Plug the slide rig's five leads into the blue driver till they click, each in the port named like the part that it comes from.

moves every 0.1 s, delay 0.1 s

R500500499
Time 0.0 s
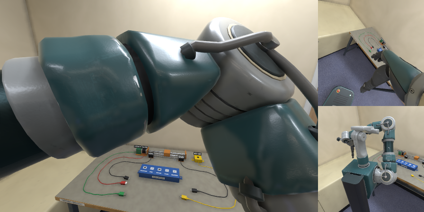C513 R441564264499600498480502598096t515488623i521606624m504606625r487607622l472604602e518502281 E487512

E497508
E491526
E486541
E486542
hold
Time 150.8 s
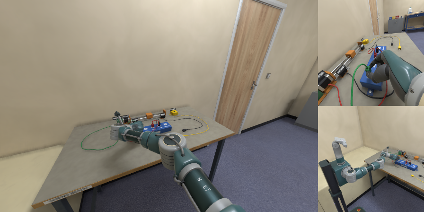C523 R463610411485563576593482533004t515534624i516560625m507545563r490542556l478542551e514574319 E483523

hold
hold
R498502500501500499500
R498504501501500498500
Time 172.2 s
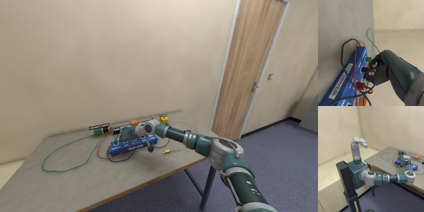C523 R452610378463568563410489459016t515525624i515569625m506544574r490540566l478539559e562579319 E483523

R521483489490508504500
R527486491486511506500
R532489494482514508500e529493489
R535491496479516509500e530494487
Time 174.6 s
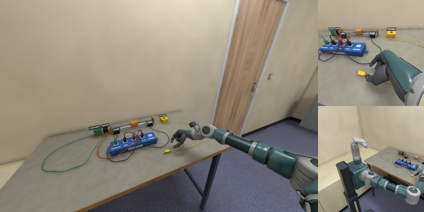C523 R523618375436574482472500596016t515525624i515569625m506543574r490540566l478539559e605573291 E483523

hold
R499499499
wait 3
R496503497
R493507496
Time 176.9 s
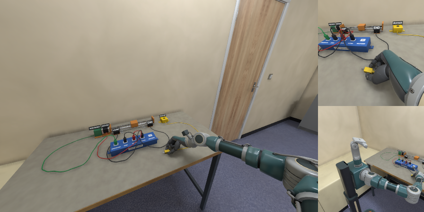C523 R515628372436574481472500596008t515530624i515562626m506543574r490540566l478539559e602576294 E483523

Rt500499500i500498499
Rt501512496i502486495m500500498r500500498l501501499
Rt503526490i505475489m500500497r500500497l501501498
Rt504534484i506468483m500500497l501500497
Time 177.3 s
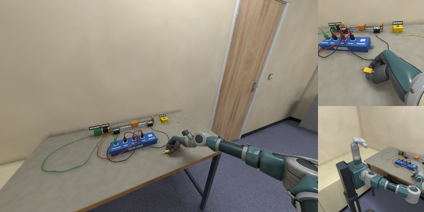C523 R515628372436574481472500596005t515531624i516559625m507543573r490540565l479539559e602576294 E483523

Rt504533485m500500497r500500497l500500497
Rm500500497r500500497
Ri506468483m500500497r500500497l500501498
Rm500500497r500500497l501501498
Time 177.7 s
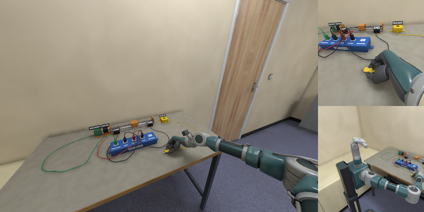C523 R515628372436574481472500596004t515533623i517559625m507544569r490540561l479540555e602576294 E483523

hold
Rt505532485m500500497r500501497l500501498
R499495499501499500500
R498491498503498499500m500500497l500501498
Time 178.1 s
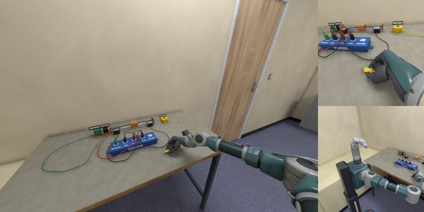C523 R515628372436574481472500596004t515533623i516559625m507544566r490541558l479541553e602576293 E483523

R498485498505497498500r499501498
R497480499507495497500
R495476500510491495500m500501498r500501499l500500499
R493474499514488493500
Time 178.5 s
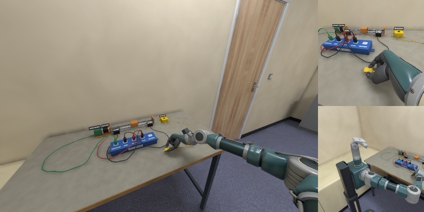C523 R514622372440578484466493594004t515533623i516559625m507544564r490542556l479542551e603574293 E483523

R490473499518486492500
R488475498520484491500
R487478499522483491500
R486481499523482490500e494496507
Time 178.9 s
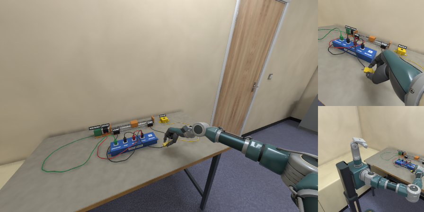C523 R511611373453588494444475579004t515533623i516559625m507545562r490542556l478542551e601572295 E483523

R485483499523481490500
R485484500524481490500
R485487501524481489500
R484489501524482489500
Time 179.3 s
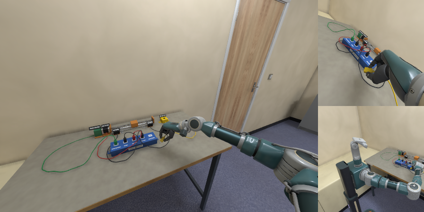C523 R506605374466593515421463549004t515533623i516559625m507545562r490542556l478542551e598572299 E483523

R484491502524482490500
R484494503524481490500
R484496505523481489500t506532485r499501500
R484497506523482489500e487502511
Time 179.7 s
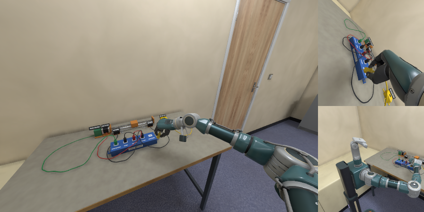C523 R499602377473588539407466511004t515533623i516559625m507545562r490542556l478542551e594573303 E483523

R485499510523482490500e486503511
R485502514522483491500e484505512
R486506519520485491500e481507513
R486508521518487492500
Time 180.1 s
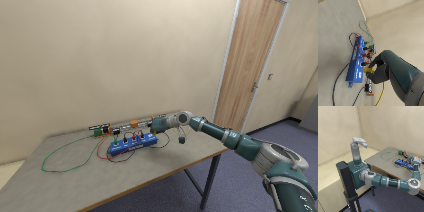C523 R493602383472576558404482478004t516533624i516559625m507545562r490543556l478542551e587575308 E483523

R487510522514489494500
R489513521510492496500
R491512518506496497500
R493511513503498498500
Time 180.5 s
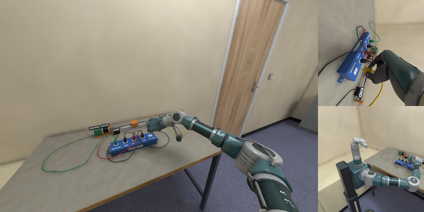C523 R488607393469567567408495462004t516533624i516559625m507545562r490543556l478542551e578579313 E483523

R496507508
R497505504501500500500
hold
R499500499
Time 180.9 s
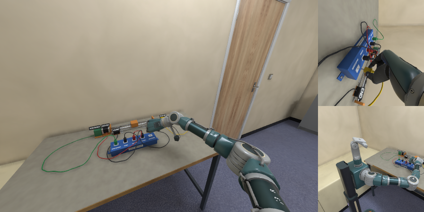C523 R486610397469566568408497461004t516533624i516559625m507545562r490543556l478542551e575581314 E483523

hold
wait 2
R498502499501499497500
R498503499502497495500
R498502499
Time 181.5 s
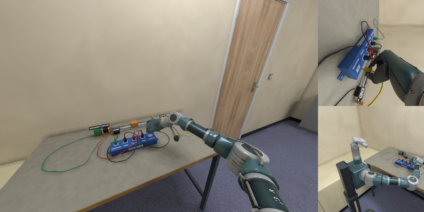C523 R486611397470566568409500460004t516533624i516559625m507545562r490543556l478542551e574580314 E483523

hold
R500500499500500499500
hold
hold
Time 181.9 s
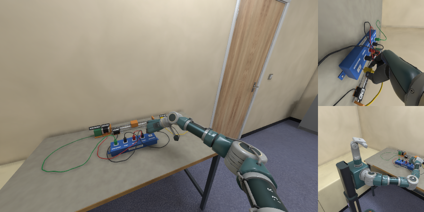C523 R486611397470567568409502458004t516533624i516559625m507545562r490543556l478542551e574580315 E483523

hold
R499500498
R500503499
R500505499
R499506499
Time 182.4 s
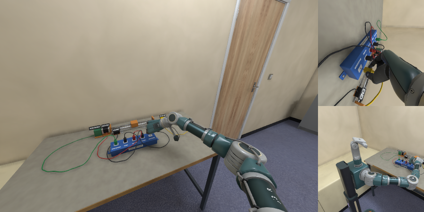C523 R486612398470567568409502458004t516533624i516559625m507545562r490543556l478542551e574581315 E483523

R499506498
R500505498
hold
hold
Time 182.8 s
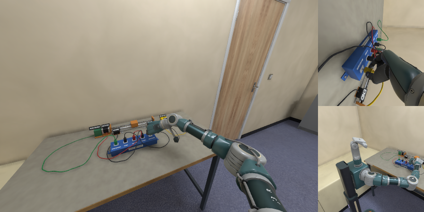C523 R486614398470566569409502458004t516533624i516559625m507545562r490543556l478542551e574582315 E483523

Rt503532485
hold
R500503499
R500506499499500500500
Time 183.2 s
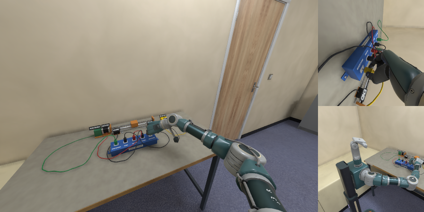C523 R486614398470566568409502458004t515533623i516559625m507545562r490543556l478542551e574582315 E483523

R501510500498500502500
R502513500498500503500
R502514500498500503500
R502516500497500503500
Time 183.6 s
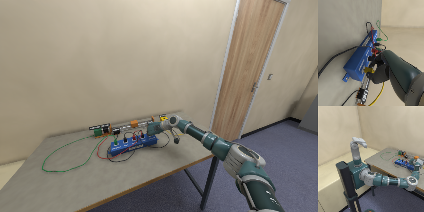C523 R486616398466566567409497458004t513533623i516559625m507545562r490543556l478542551e574585315 E483523

R502518501497500502500t508531486
R502517501498500501500t507531486
hold
hold
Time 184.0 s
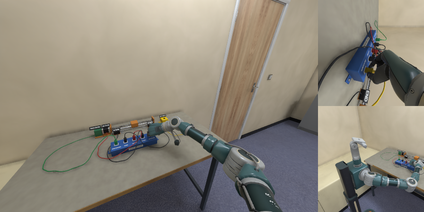C523 R487617398464565566410492458004t511534623i516559625m507545562r490543556l478542551e573587314 E483523

hold
R500504501500500495500e499493502
R499496500501500493500e499487504
R499496500e500489503
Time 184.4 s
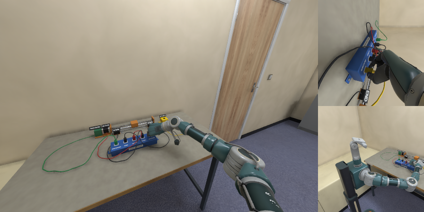C523 R487617398467567566409497458004t513533623i516559625m507545562r490543556l478542551e574584314 E483523

R500497500t504524491i505475489e500496501
Rt500509497i501491497
Rt499500500i500501500
Rt499499500i500501500
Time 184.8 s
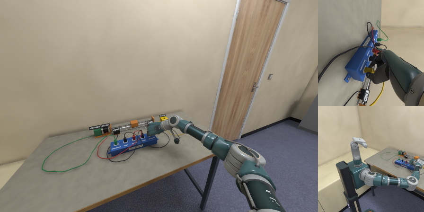C523 R487616398467567566409498458006t513532624i515561625m507545562r490543556l478542551e574583314 E483523

Rt499498500i500501500
Ri500501500
Rt500495500i500504500m500500502r500499501l500499501
Rt501496500i499505499m500497504r500500503l501497503
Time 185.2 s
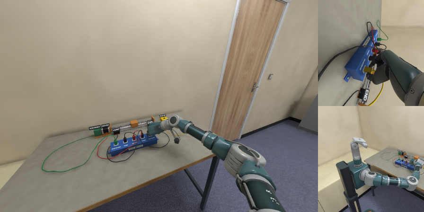C523 R487616398468567567409498458010t513529624i515564626m507545563r490543556l478541551e574583314 E483523

R499499498m500500505r500499504l500499504
Rt502499501i500502500m500498506l500499503
R499499498t501499501m499500507r500497504l500500505
R500497497r500498504
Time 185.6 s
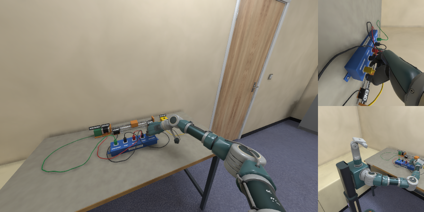C523 R487616398468567567409498458014t514526624i515568625m507542570r490541561l478539555e574583314 E483523

R501495495m500501504l501500504
R502491493r500500502
R503487490t501498500i500502500r500500502
R505481486t501496500i500504500
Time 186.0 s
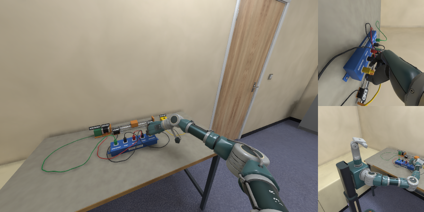C523 R488612395468567567409498458016t514525625i515568625m507543574r490540565l479539559e577581313 E483523

R507476482t501498500i500502500
R509470478500500501500t500494500i499506500
R510466475t500489500i500510500
R510464473499499502500i500510500
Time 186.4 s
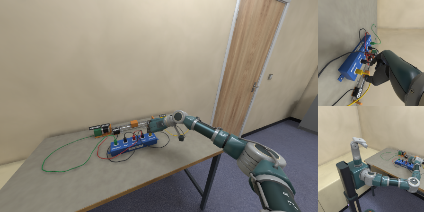C523 R491602388467567567409497458023t515521625i515574626m507543574r490540565l479539559e583578310 E483523

R509464473e519484489
R509468476499500502500
R507473480
R504481486499500501500
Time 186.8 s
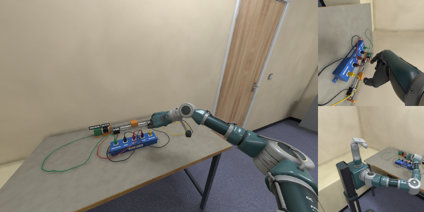C523 R496586377465566566409494458035t515512625i515582626m507543574r490540565l479539559e592570304 E483523

R502488491
R501494495
hold
hold
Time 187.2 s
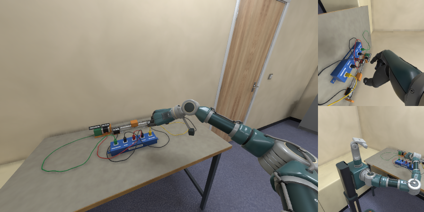C523 R497583375465567566409494458035t515512625i515582626m507543574r490540565l479539559e593569303 E483523

hold
hold
hold
hold
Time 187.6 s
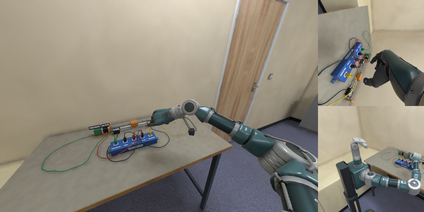C523 R497583375465567566409494458035t515512625i515582626m507543574r490540565l479539559e593569303 E483523

hold
hold
hold
hold
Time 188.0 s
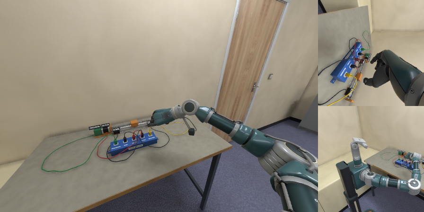C523 R497583375465567566409494458035t515512625i515582626m507543574r490540565l479539559e593569303 E483523

done
